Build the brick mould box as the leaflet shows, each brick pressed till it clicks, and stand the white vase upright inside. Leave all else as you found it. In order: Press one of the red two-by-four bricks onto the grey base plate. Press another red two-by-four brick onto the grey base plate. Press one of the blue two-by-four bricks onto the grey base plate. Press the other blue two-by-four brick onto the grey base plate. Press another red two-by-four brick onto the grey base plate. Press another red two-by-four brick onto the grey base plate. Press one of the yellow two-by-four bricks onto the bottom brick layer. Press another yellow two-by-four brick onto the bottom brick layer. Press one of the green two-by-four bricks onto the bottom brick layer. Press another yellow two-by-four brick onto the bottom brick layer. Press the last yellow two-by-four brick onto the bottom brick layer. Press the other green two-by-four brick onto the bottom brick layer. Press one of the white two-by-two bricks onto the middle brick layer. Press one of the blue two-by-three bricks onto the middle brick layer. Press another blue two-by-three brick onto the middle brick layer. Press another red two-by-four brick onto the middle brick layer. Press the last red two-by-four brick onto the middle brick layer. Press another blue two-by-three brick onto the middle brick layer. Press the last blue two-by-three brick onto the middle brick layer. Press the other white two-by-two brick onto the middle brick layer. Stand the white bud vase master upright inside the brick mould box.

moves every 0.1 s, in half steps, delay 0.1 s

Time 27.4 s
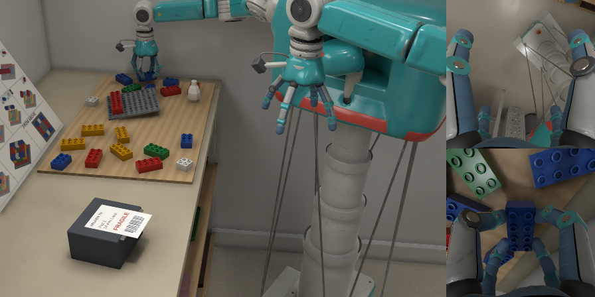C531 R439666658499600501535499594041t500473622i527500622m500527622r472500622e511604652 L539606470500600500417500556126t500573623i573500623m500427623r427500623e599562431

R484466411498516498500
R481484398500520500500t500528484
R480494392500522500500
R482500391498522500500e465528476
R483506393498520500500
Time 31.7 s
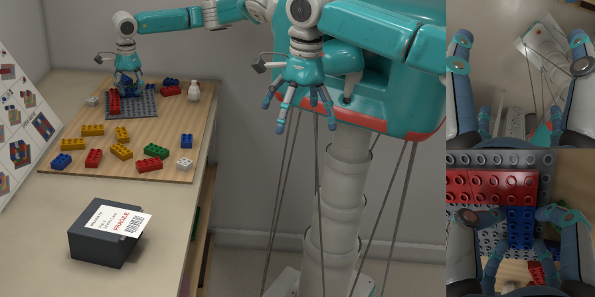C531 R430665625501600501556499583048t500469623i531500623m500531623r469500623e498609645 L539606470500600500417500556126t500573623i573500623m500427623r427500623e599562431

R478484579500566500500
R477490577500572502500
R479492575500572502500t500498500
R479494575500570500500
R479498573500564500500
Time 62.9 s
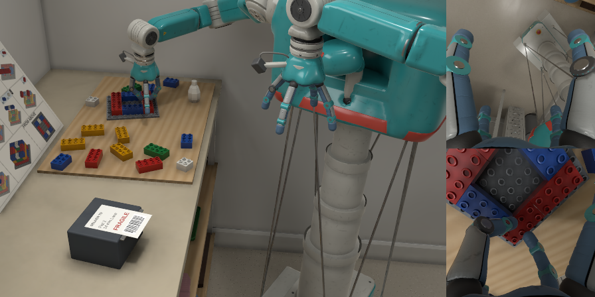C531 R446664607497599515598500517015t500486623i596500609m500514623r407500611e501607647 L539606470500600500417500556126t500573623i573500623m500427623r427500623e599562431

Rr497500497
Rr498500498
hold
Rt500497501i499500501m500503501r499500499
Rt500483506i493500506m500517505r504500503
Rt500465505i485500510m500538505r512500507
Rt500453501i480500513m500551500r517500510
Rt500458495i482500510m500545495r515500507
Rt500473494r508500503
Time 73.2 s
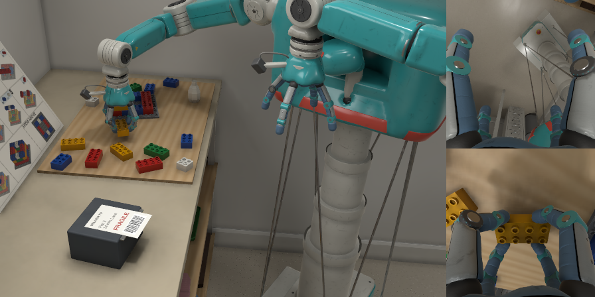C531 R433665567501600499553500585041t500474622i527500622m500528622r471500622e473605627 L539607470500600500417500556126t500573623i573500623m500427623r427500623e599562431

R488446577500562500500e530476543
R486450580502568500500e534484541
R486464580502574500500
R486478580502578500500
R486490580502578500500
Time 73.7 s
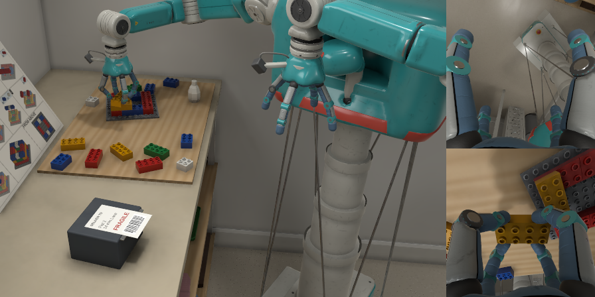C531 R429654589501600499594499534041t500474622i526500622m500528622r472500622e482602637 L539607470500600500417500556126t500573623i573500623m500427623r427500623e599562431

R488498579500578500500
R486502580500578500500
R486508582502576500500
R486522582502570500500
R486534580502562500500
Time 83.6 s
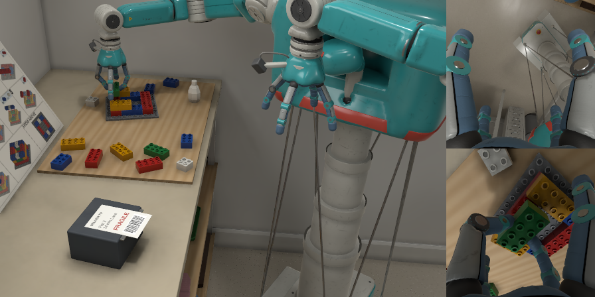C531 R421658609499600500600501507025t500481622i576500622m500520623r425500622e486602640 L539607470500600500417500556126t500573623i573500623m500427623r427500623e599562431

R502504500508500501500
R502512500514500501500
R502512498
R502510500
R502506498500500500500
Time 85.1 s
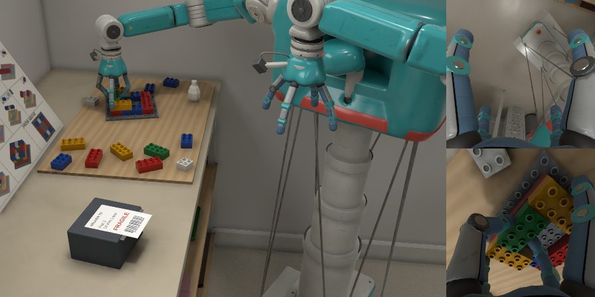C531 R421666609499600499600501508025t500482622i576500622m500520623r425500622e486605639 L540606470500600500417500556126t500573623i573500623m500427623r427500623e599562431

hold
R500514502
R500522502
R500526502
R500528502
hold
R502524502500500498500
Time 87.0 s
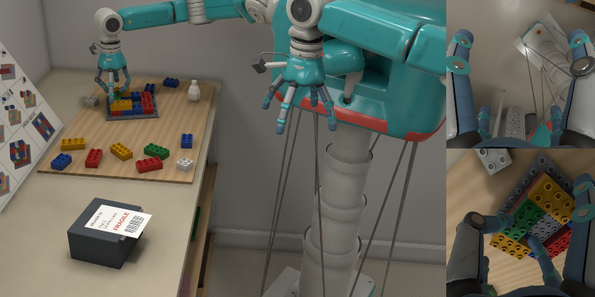C531 R421660609500600499600500508031t500479622i582500619m500523622r419500619e486603640 L539606470500600500417500556126t500573623i573500623m500427623r427500623e599562431

Ri507500495m500502500r490500493
Rt500491502i501500499m500508502r496500497
Rt500477504i492500505m500523504r505500503
Rt500464503i486500509m500538503r514500509
Rt500460499i484500509m500541499r517500510
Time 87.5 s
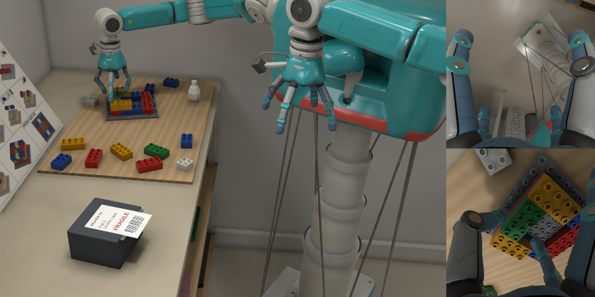C531 R421661609500600499600500508049t500468625i589500614m500531625r410500613e486603640 L539606470500600500417500556126t500573623i573500623m500427623r427500623e599562431

Rt500472496m500530496
Rt500485496
hold
hold
R495484483500496500500t500504500i495500500m500497500r505500500
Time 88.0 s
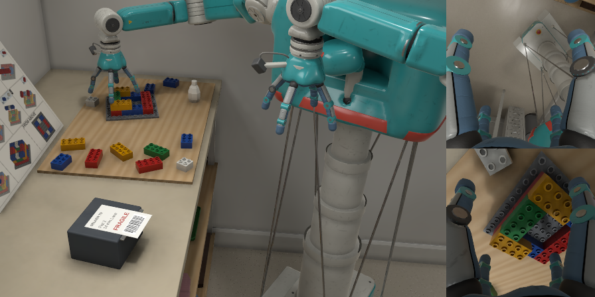C531 R421661609500600499600500508126t500428624i573500623m500572624r426500623e486603640 L539606470500600500417500556126t500573623i573500623m500427623r427500623e599562431

R489472459500488500500t500512500i488500500m500489500r513500500
R480474433500474500500m500489500
R474482411500462500500t500510499i490500499m500490499r510500499
R470488404500456500500t500506499i490500499m500490499r511500499
R470492404500452500500t500506500i489500500m500489500r511500500
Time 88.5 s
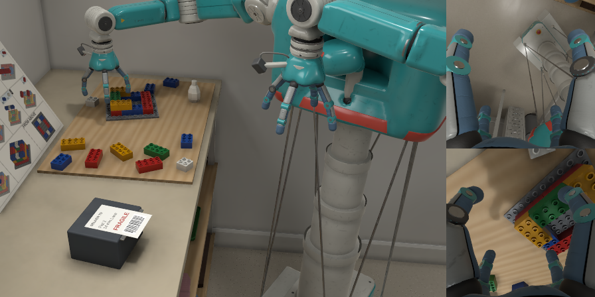C531 R417656595500600499597500526108t500440623i561500623m500561624r440500623e478601633 L539606470500600500417500556126t500573623i573500623m500427623r427500623e599562431

R470498404500450500500t500505500i488500500m500488500r512500500e449506434
R470502404498450500500t500506500i487500500m500488500r513500500e453512429
R470506404498450500500t500507500i488500500m500488500r512500500e458518424
R471506406500452502500t500508500i495500500m500495500r505500500
R475510409500460502500t500508500i495500500m500495500r505500500
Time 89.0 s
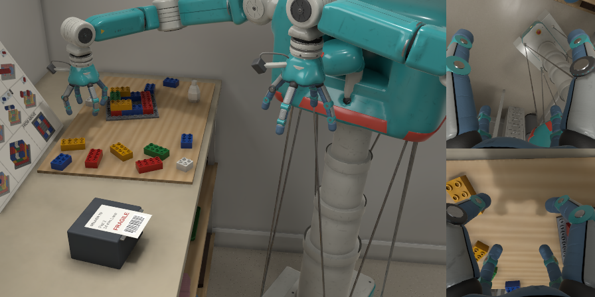C531 R407657565501600500571500571080t500450623i543500623m500543623r458500623e461603610 L539607470500600500417500556126t500573623i573500623m500427623r427500623e599562431

R477512419498468500500t500508500m500496500
R483514440498480500500t500501500i498500500m500498500r502500500
R489514463500490502500t500507499i485500497m500485497r514500497
R495508485t500503500i499500500m500499500r501500500
Rt500509499i489500498m500489498r511500498
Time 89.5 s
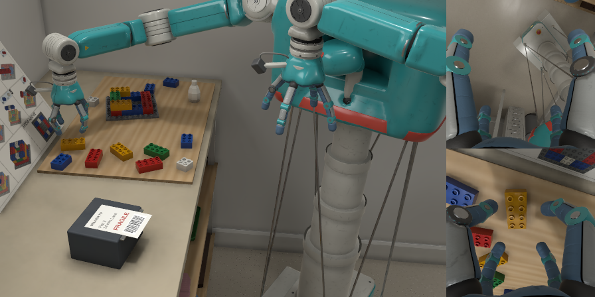C531 R403661549500600500554500584067t500457623i538500623m500538623r463500623e457606597 L539607470500600500417500556126t500573623i573500623m500427623r427500623e599562431

R500498500498500500500t500501500i506500501m500506501r494500501
hold
hold
R502518500
R504538499500500498500
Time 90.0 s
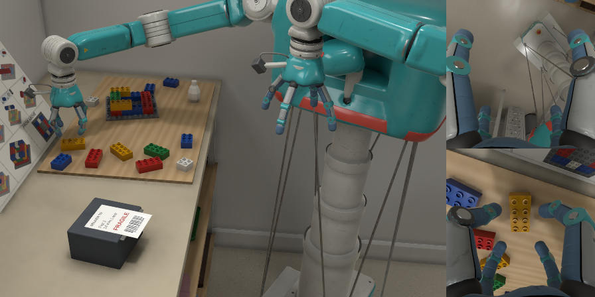C531 R402662548500600500554500584062t500462623i537500623m500537623r463500623e457606596 L539607470500600500417500556126t500573623i573500623m500427623r427500623e599562431

R504544499
R502538500t500504500i496500500m500496500r504500500
R500524500i495500500m500495500
R500510500t500504500m500495500r505500500
R500502502t500504500i495500500m500495500r505500500
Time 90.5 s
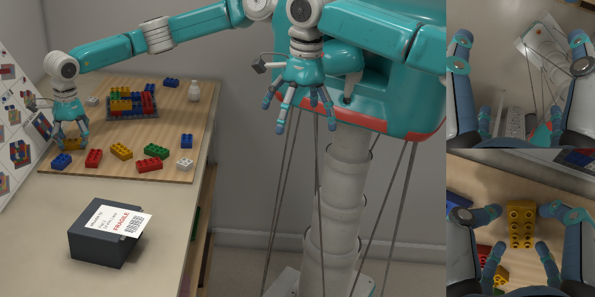C531 R403672548501600500554500584059t500464623i536500623m500536623r464500623e458611594 L539607470500600500417500556126t500573623i573500623m500427623r427500623e599562431

Rt500504500i495500500m500495500r505500500
Rt500504500m500495500r504500500
Rt500504500i495500500m500495500r504500500
Rt500504500i495500500m500495500r504500500
R502494502t500500501i499500500m500498500r501500500
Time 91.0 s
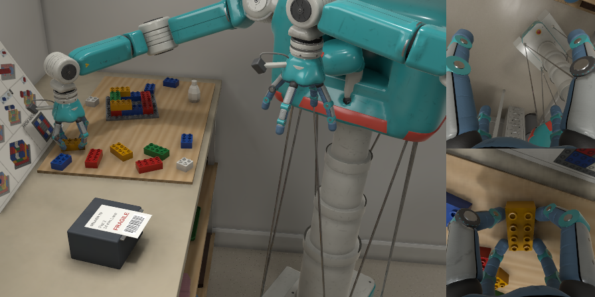C531 R403672548501600500554500584047t500470623i530500623m500530624r470500623e458611593 L539607470500600500417500556126t500573623i573500623m500427623r427500623e599562431

R507478507t500511496i483500494m500482493r517500494
R515460518t500523489i468500483m500467482r533500483e504490532
R535454547t500531483i460500473m500459472r541500473e516484568
R556456573t500529484i462500475m500461474r539500474
R571460587t500528485r539500475
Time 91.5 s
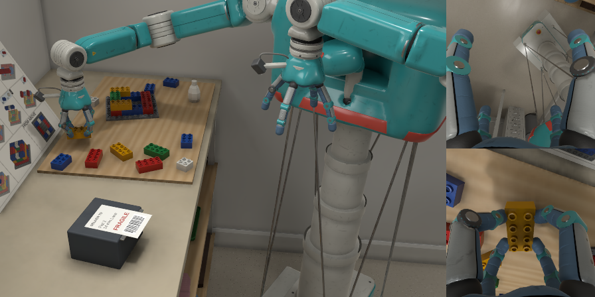C531 R408665555500600500554500584041t500472622i527500622m500527622r472500622e460608602 L539607470500600500417500556126t500573623i573500623m500427623r427500623e599562431

R578466592500502500500t500527485e551458613
R578470594e564464608
R579474598e573470599
R579476600500500498500e584480593
R577484600e592492583
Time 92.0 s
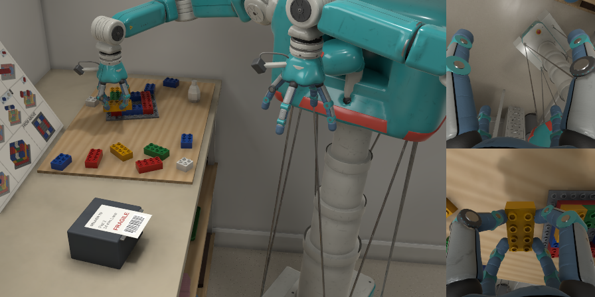C531 R429656580500600499555501584041t500473622i527500622m500527622r472500622e475598632 L539606470500600500417500556126t500573623i573500623m500427623r427500623e599562431

R574500596
R569518587
R545536555
R518544523500502500500
R503532506
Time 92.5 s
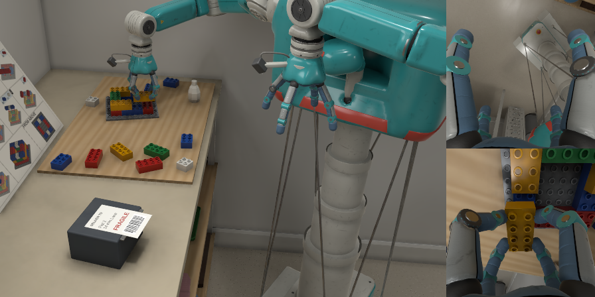C531 R445660601500600499555501584041t500473622i527500622m500527622r472500622e498598649 L540606470500600500417500556126t500573623i573500623m500427623r427500623e599562431

R500514500
hold
hold
hold
R492498501502500500500
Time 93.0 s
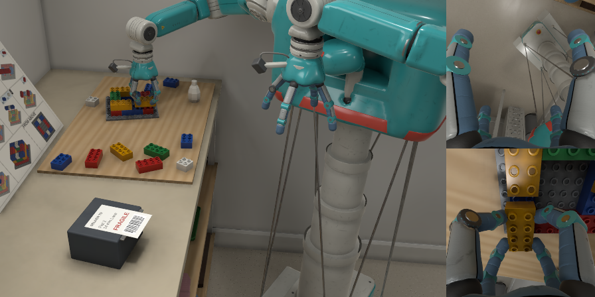C531 R445664601500600499556501583041t500473622i527500622m500527622r472500622e499600649 L539607470500600500417500556126t500573623i573500623m500427623r427500623e599562431

R486498502
R488504502502500500500
R496510501
R500512500
R502514502
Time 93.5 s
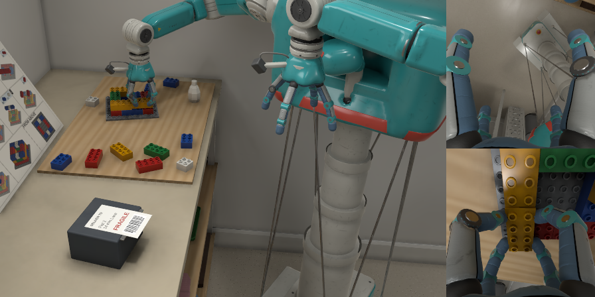C531 R443665601500600501555499583041t500473622i527500622m500527622r472500622e497600648 L539606470500600500417500556126t500573623i573500623m500427623r427500623e599562431

R500522502
R500526502
hold
hold
hold
R502508502t500514494i478500490m500477490r522500490
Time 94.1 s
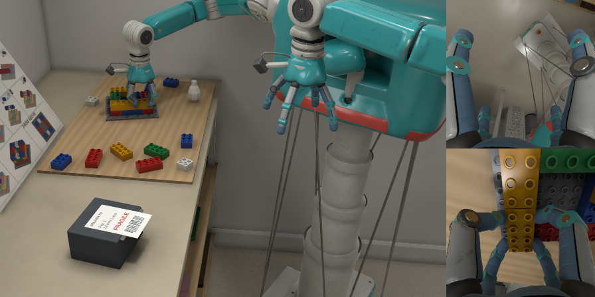C531 R443666601500600501556499583041t500473622i527500622m500527622r472500622e497601647 L540607470500600500417500556126t500573623i573500623m500427623r427500623e599562431

R500498502t500500501i499500500m500499500r501500500
R500494502t500499500i501500500m500501500r499500500
R502490500t500498500i503500500m500503500r498500500
R501468496t500497499i503500500m500503500r497500500
R499448486500504500500t500501500i499500500m500499500r501500500
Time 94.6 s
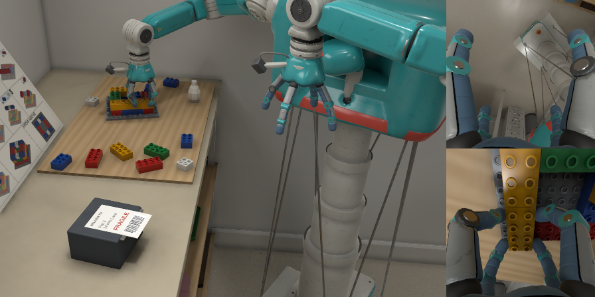C531 R443665601500600501556499583047t500470622i530500623m500530623r470500622e497600648 L539607470500600500417500556126t500573623i573500623m500427623r427500623e599562431

R495452448500520500500t500493500i507500500m500507500r493500500
R492468410500538500500t500494501
R489484394500550500500t500493501r493500501
R489496394500558500500i504500500m500504500
R489500396500560502500e435528434
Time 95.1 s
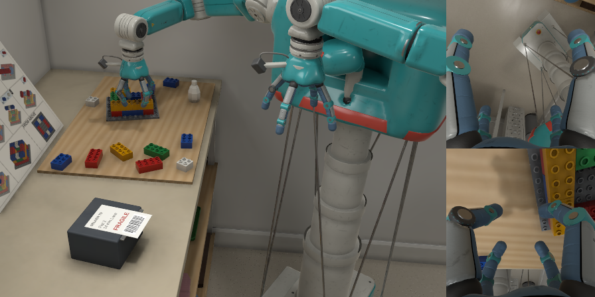C531 R441656581501600500578499563061t500463623i537500623m500537623r463500623e486599641 L539607470500600500417500556126t500573623i573500623m500427623r427500623e599562431

R490504398500560502500r499500500
R490508398498560500500
R489510396498558500500
R492512402498552502500
R493514414500542502500
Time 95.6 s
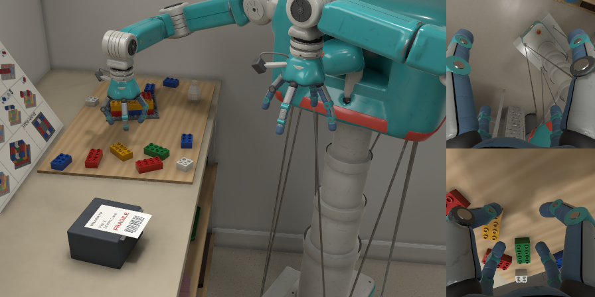C531 R438659550500600500600500508063t500462623i538500623m500538623r462500623e467610616 L539607470500600500417500556126t500573623i573500623m500427623r427500623e599562431

R494516436500526500500
R496516458498512500500
R498508480
R501500496
hold
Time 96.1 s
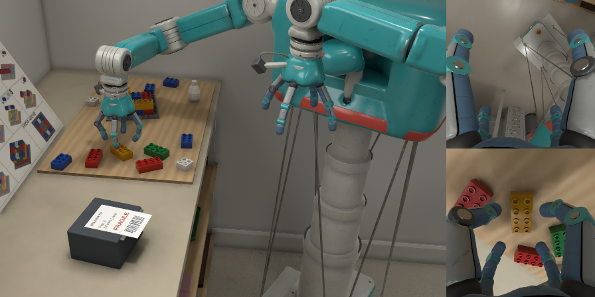C531 R437663540500600500600500495063t500462623i538500623m500538623r462500623e465615606 L539607470500600500417500556126t500573623i573500623m500427623r427500623e599562431

hold
R499512504
R497528509498500498500
R499536506e513522502
R498534502t500504500i497500500m500496500r504500500
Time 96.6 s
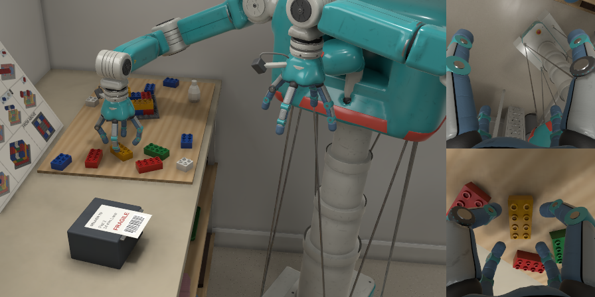C531 R437667541501600499600499495063t500462623i538500623m500538623r462500623e466616607 L539607470500600500417500556126t500573623i573500623m500427623r427500623e599562431

R500524500t500505500i496500500r505500500
R500512502m500495500r505500500
R502504502t500505500i496500500m500495500r505500500
Rt500505500i496500500m500495500r505500500
Rt500505500i496500500m500496500r505500500
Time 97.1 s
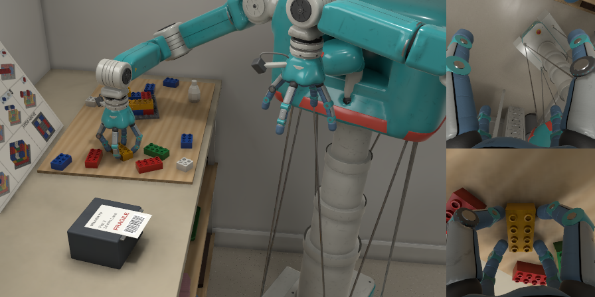C531 R437672541501600499600499495051t500468623i534500623m500533623r467500623e467619607 L539606470500600500417500556126t500573623i573500623m500427623r427500623e599562431

Rt500505500i496500500m500496500r505500500
Rt500502500i496500500m500498500r505500500
R500494502t500511496i485500495m500484494r516500494
R501476504t500522489i469500485m500468484r531500483
R502456512t500530482i459500474m500459473r540500472
R502450544500490500500t500528484i461500476m500460475r539500475
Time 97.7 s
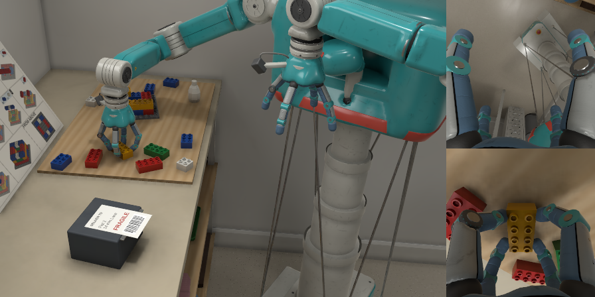C531 R437669541501600499600499495041t500474622i529500622m500528622r473500622e467617608 L539607470500600500417500556126t500573623i573500623m500427623r427500623e599562431

R504452581500478500500m500461475r538500475
R504456601500470500500e530448586
R505462607500464500500e540452584
R505466609500458500500e550454584
R505468609500456500500e554460576
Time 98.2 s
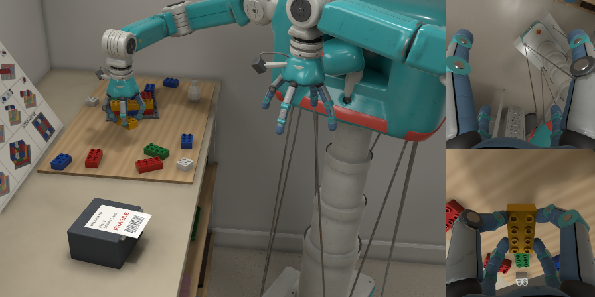C531 R438658565500600499598500521040t500474622i529500622m500528622r473500622e475603630 L539607470500600500417500556126t500573623i573500623m500427623r427500623e599562431

R505472609500454500500
R505476609500454500500
R505486609502454500500
R506496611502454500500
R504504613500456500500
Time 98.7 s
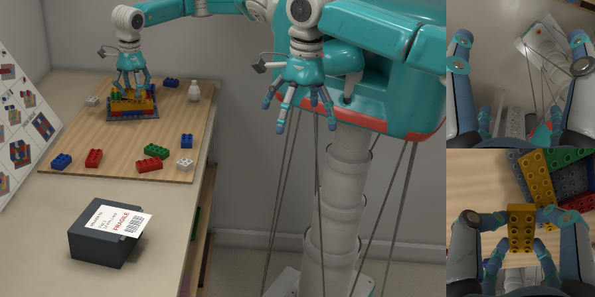C531 R439652595500600499580500560040t500474622i529500622m500528622r473500622e493597646 L539606470500600500417500556126t500573623i573500623m500427623r427500623e599562431

R504510613500458500500e565510531
R505518609500464500500e558526520
R506528599500470500500e550518515
R505538562500482500500e528512507
R503542526e510516498
